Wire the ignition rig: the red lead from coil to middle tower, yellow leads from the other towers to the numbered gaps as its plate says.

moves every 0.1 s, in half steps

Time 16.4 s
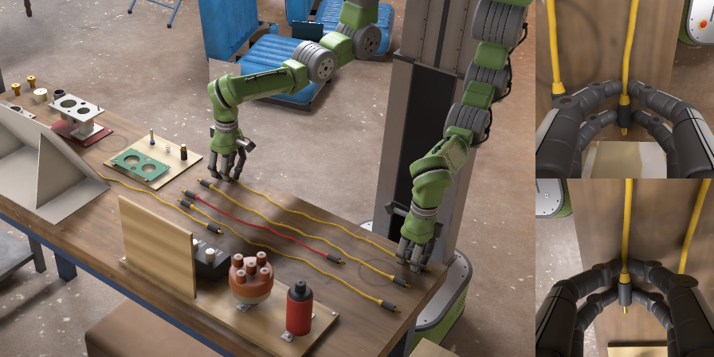C537 R475794647501600499442500419003t518491647i518510647m482515646r482484646e532736699 L587794566498600501559500581003t518509647i518490647m482484646r482516646e623743633

R500498500t500506499i500494499 Lt500493499i500507499
Rt500513494i500482492m500484494r500516494 Lt500486493i500519491m500516494r500484494
Rt500528483i500462474m500463479r500537479 L500502500t500471482i500539474m500537479r500463480
Rt500540469i500449453m500451460r500549461 Lt500460469i500552453m500549461r500452462
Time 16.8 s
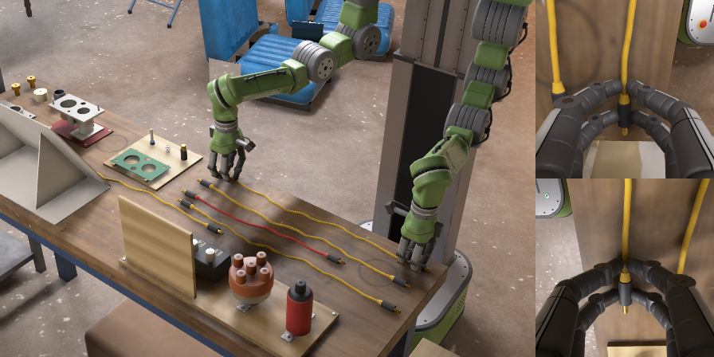C537 R475794647501600499442500419001t518492648i518509648m482513646r482488646e531736699 L587794566498600501559500581002t518508648i518490648m482487646r482513645e623743633

Rt500540468i500448451m500450458r500549459 Lt500459468i500553451m500549460r500452461
R502500502
Rt500539469m500450459r500547460
R502498502 L502498502
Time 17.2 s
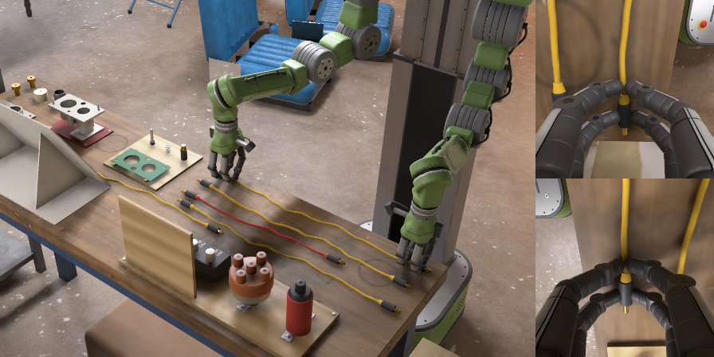C537 R475794647501600499441500419000t518493647i518509647m482513646r482489645e531736699 L587794566498600501559500581000t518507647i518491647m482488645r482512645e623743633

R502482502 L502480502
R502462500 L500456502
R500436498494502498500 L498424498500498506500
R496416498488508497500 L495400492501494512500
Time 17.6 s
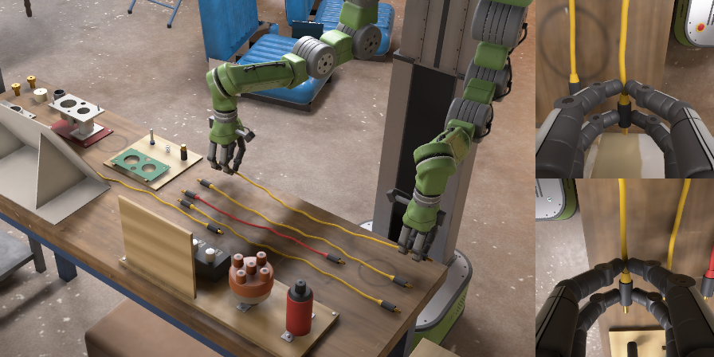C537 R475784647502600496440498420000t518493647i518509647m482513646r482489645e531732699 L586783565495600500558502582000t518507647i518490647m482488645r482512645e623739633

R491404489478514494500e486472505 L482388477500488520500
R488404479469518490500e480482504 L465386463500484528500e498460478
R484412469463522487500e477486506 L452394450499482534500e492450449
R483418463459524487500e477492506 L442402441501480536500
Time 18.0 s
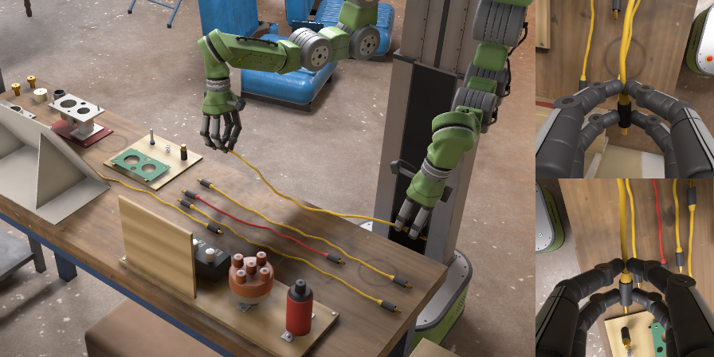C537 R472767642506597476430487429000t518493647i518509647m482513646r482489645e528727701 L579762558477597499548512587000t518507647i518490647m482488645r482512645e622727625

R481424456457526487500e483496509 L435406437501478540500
R483432455455528487500 L433416437501476544500
R482432450451530486500 L429420436498474548500
R482438448447532486500 L427426436498472550500
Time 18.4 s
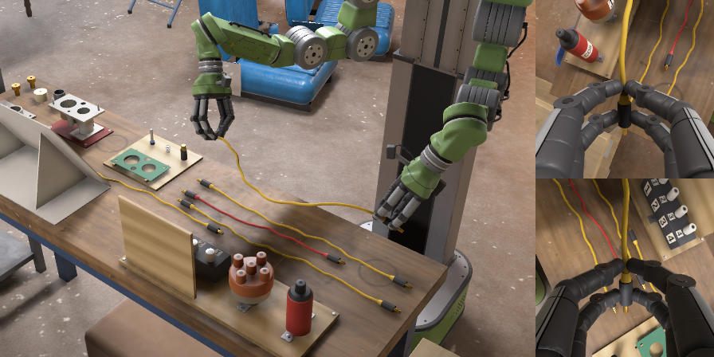C537 R468751630507583444416475452000t518493647i518509647m482513646r482489645e525727703 L563743544449586494526522594000t518507647i518490648m482488645r482512645e621718615

R478444442443534484500 L423432436498470554500
R477452436439536483500 L422440440498468558500
R477462432437538483500 L426452450497466560500
R479470430437538483500 L432462465495466562500t500461469
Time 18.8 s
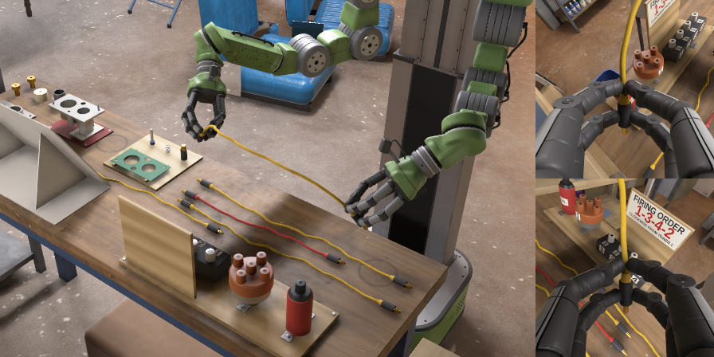C537 R462738613494546411404474493000t518493647i518509647m482513646r482489645e528734706 L543728529420555476489526596000t518507647i518490648m482488645r482512645e620721611

R483480429437538483500 L444478492495464564500
R491492427437538483500 L455490517497464564500
R500502426439538483500 L453500535499464564500
R507508428443536486500 L449506544497464564500
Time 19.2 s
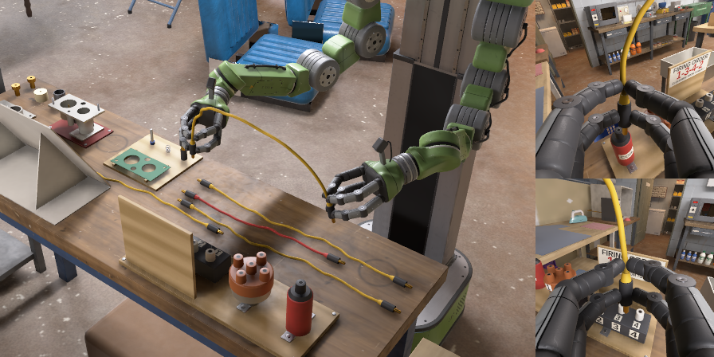C537 R459735599475510404403490524000t518493647i518509647m482513646r482489645e535745705 L533724531412520456459515590000t518506647i518490648m482488645r482512645e620738624

R526512442463526491500 L440512552496472548500
R545512455 L434514555498484530500
R549510466 L438510551499492514500
R542506473 L449508542
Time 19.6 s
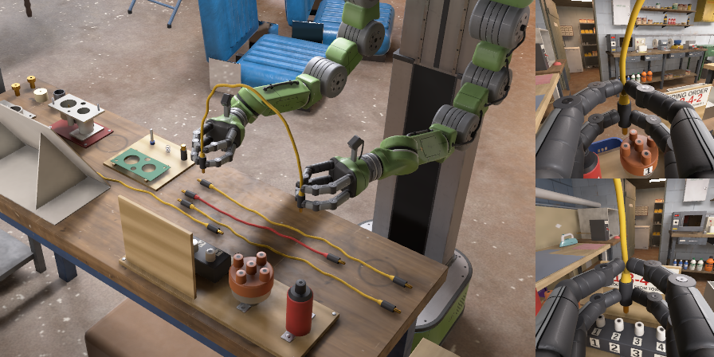C537 R466737588464496407407499536000t518493647i518509647m482513646r482489645e540749703 L520726541417499444444504583000t518506647i518490648m482488645r482512645e617746636

R531504482 L466502531498500502500
R519502489 L478502520
R510500495
L498500504
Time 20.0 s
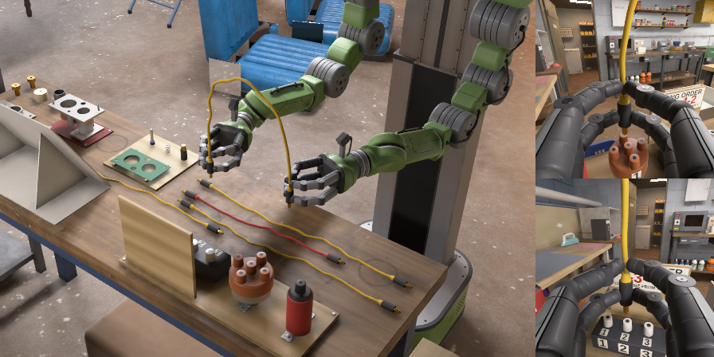C537 R470738585464496407407499536000t518493647i518509647m482513646r482489645e542749703 L514727545417498444444504583000t518506647i518490648m482488645r482512645e615746638

hold
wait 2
R502506502 L502506502
R502520502e498526498 L502520502e498518498
R502536502e498542498 L502536502e498536498
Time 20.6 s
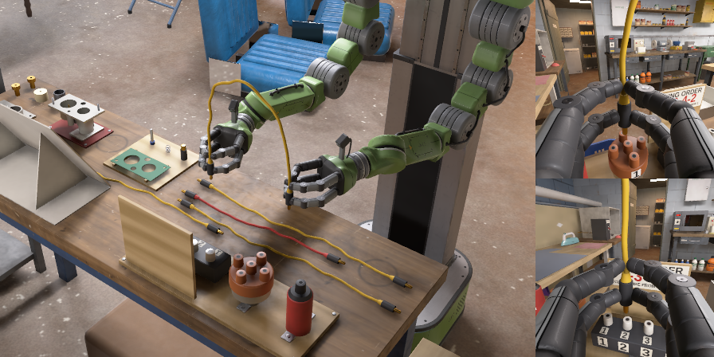C537 R470740585464496407407499536000t518493647i518510648m482513646r482489645e542751703 L514729546417498444444504583000t518506647i518490648m482488645r482512645e615748638

R502548500e498550498 L502548500e498548498
R502550500e498548498 L502550500e498548498
R502548502e498546498 L502546502e498546498
R502542502e498544498 L502540502e498544498
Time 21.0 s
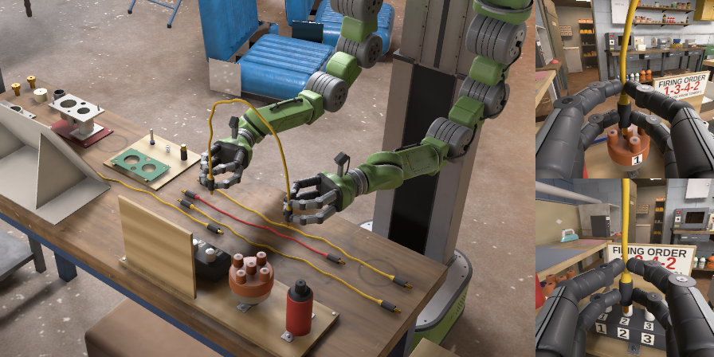C537 R470751585464496407407499536000t518493647i518510648m482513646r482489645e542762703 L514740545417498444444504583000t518506647i518490648m482488645r482512645e615758638

R502538502e498542498 L502538502e498542498
R502530502e498538498 L502530502e498538498
R502516502e498524498 L502516502e498522498
Re498510498 Le498508498
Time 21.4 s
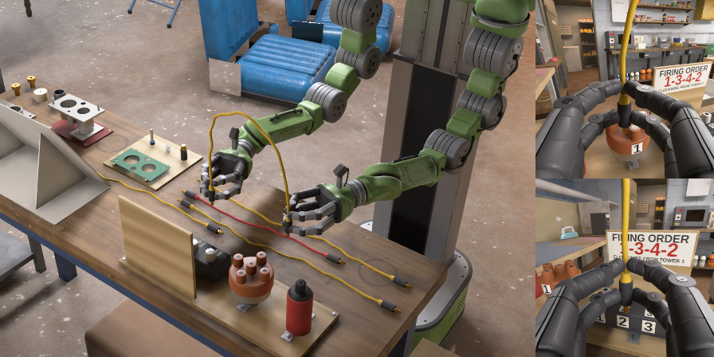C537 R470758585464496407407499536000t518494647i518510648m482513646r482489645e542770703 L514747545417498444444504583000t518506647i518490648m482488645r482512645e615766638

hold
hold
hold
R482502503500502500500 L491502491
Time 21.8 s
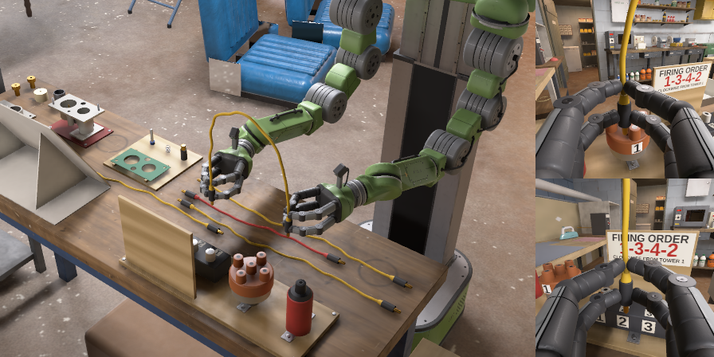C537 R470757585464496407407499536000t519494647i518510648m482513646r482489645e542770703 L514747546417498444444504583000t518506646i518490648m482488645r482512645e615766638

R460504505500504500500 L477504480
R434508503500508500500t500538470 L458508467
R418512500500512500500 L443510456
R413510487500514502500 L434510449
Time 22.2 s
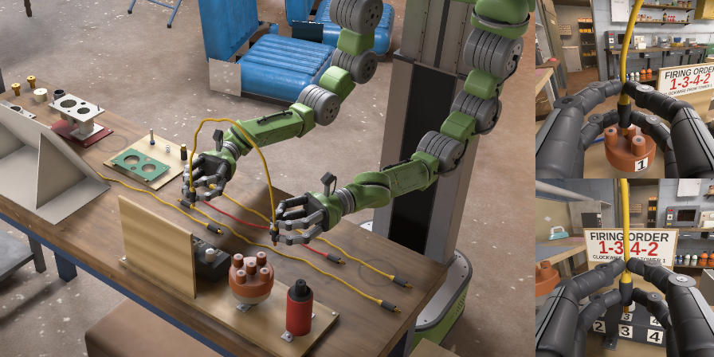C537 R457759586459496409409499541000t519494646i518510648m482513646r482489645e535770699 L505748538417497444444504583000t518506646i518490648m482488645r482512645e608763631

R420506476500514500500 L434508451502498498500i500554450
R440502471500514500500 L443504460
R462500471500512500500 L458500471
R482498477500508500500 L475498480
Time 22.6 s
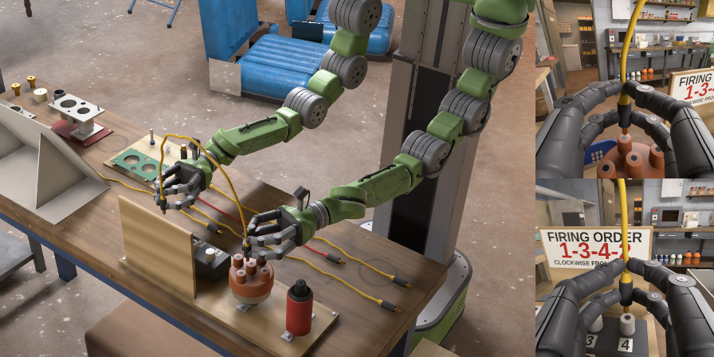C537 R442761579451496413413499549000t519494646i518510648m482513646r482489645e527766690 L492750529417499444444504583000t518506646i518489648m482488645r482512645e597756621

R491496485 L487496489
R498498494500502500500 L494498496
hold
hold
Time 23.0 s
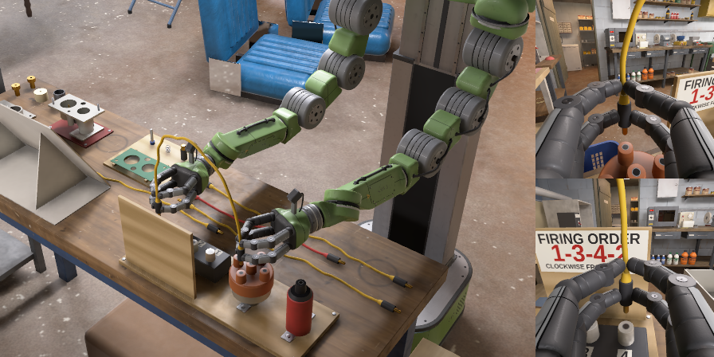C537 R441761577449496414414499551000t519494646i518510648m482513646r482489645e526765688 L490750527417499444444504582000t518506646i518489648m482488645r482512645e595754619

hold
hold
hold
R504496500
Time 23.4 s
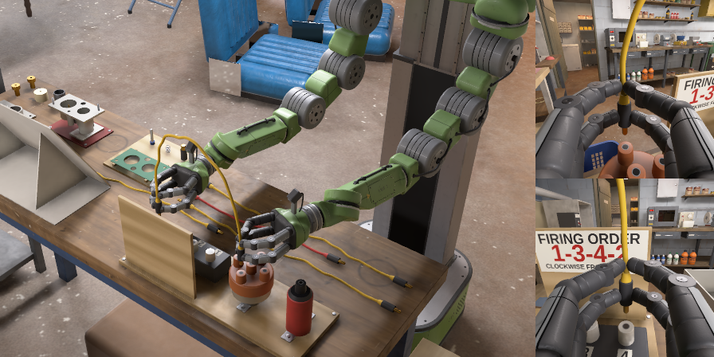C537 R441761577449496414414499551000t519494646i518510648m482513646r482489645e526765688 L490750527417499444444504582000t518505646i518489648m482488645r482512645e595754619

L504496502
hold
hold
L504498502
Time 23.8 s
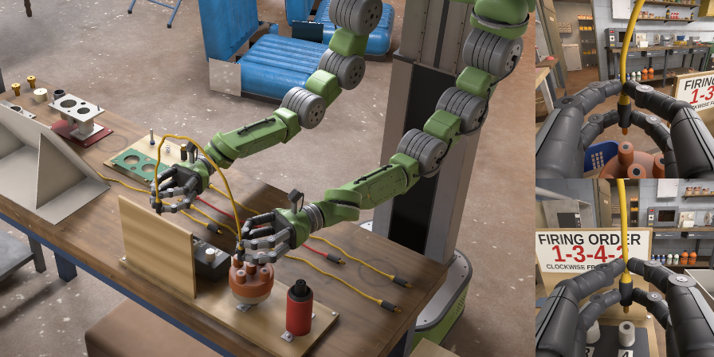C537 R441761577449496414414499551000t519494646i518510648m482513646r482489645e526765688 L490750527417499444444504582000t518505646i518489648m482488645r482512645e595754619

hold
hold
R504506502502500502500 L504504504
R504516504 L506512506498500500500
R504518504 L506518506
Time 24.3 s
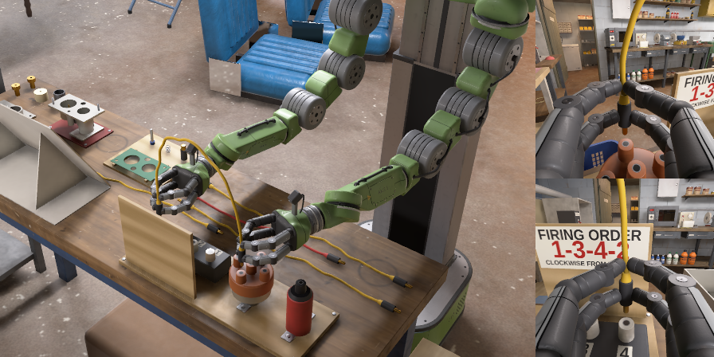C537 R441763577449496414414498551000t519494646i518510648m482513646r482489645e526766688 L491752527417499444444504582000t518505646i518489648m482488645r482512645e595755619

R502518502 L504518504
R502516500500502500500 L502516502
R502514500 L502514502
R500508498 L498510500
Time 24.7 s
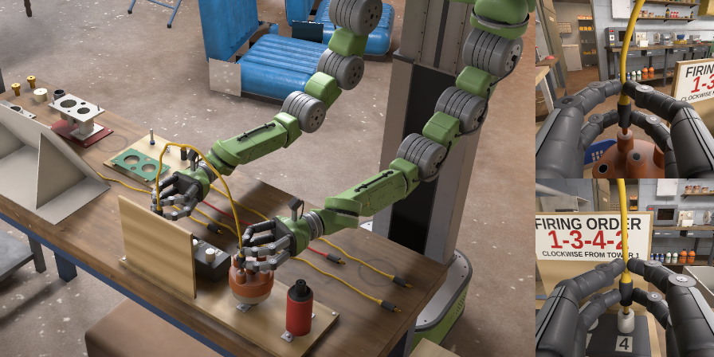C537 R441767577448496414414498552000t519494646i518510648m482513646r482489645e526769688 L490756528417498444444505582000t518505646i518489648m482488645r482512645e595757620

R498506494 L496506498t500463471
R498512496502500500500 L498512498
R502520500r500547461 L504516500502502498500
R502520500502500498500 L504516500
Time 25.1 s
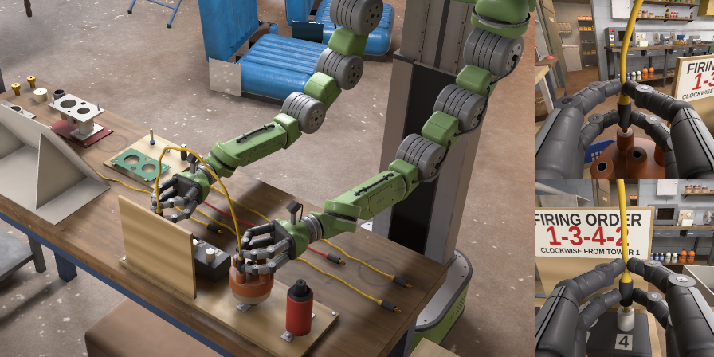C537 R441768577448496414414497552000t519494646i518510648m482513646r482489645e525769687 L490757527417498444444505583000t518505646i518489648m482488645r482512645e595757619

R500516500
hold
hold
hold
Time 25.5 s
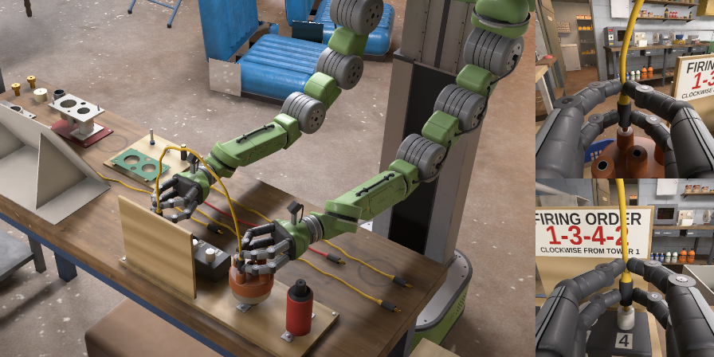C537 R441768577448496414414498552000t519494646i518510648m482513646r482489645e525769687 L490757527417498444444505583000t518505646i518489648m482488645r482512645e595757618

R500524498 L500522498
R500534498504500498500 L500534498502498496500
R498540498504500498500 L500546496
R496554496506498496500 L498552494504500494500
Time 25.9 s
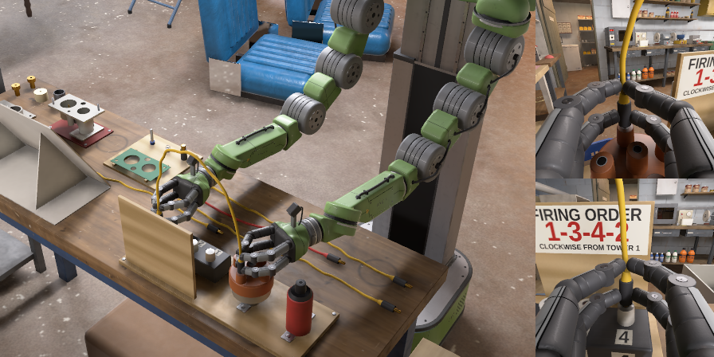C537 R441770577448496414414497552000t519494646i518510648m482513646r482489645e525770687 L490759527417498444444505583000t518505646i518489648m482488645r482512645e594758618

R494568494508498495500 L497566490507500492500
R494580494 L497578488507500490500
R494572494508500495500 L497574488
R494568494 L497568490
